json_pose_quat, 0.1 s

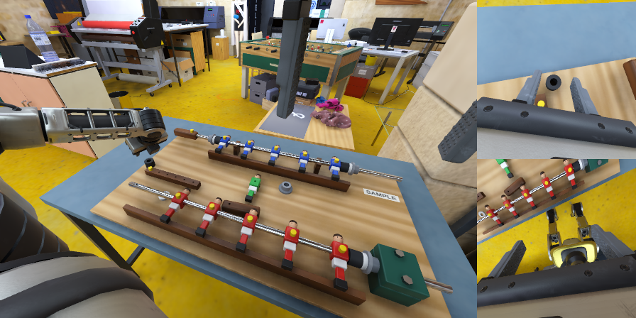R 277 37 417, 0 0 -100, 0 -100 0, 110. L 379 609 102, 13 66 -74, 98 -19 0, 49. Base. Head 33 39. Camera 112 46 484, 65 42 -63, 54 -84 0
{"right": {"position": [0.277, 0.037, 0.417], "rotation": [0.001, -1.000, 0.000, -0.001], "gripper": 0.110}, "left": {"position": [0.379, 0.609, 0.102], "rotation": [0.232, -0.718, -0.594, -0.279], "gripper": 0.049}, "base": [0.000, 0.000, 0.000], "head": [0.568, 0.681]}

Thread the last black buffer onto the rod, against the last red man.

{"right": {"rotation": [0.000, -1.000, 0.000, 0.000]}, "left": {"position": [0.382, 0.620, 0.080], "rotation": [0.248, -0.699, -0.605, -0.288]}, "head": [0.569, 0.679]}
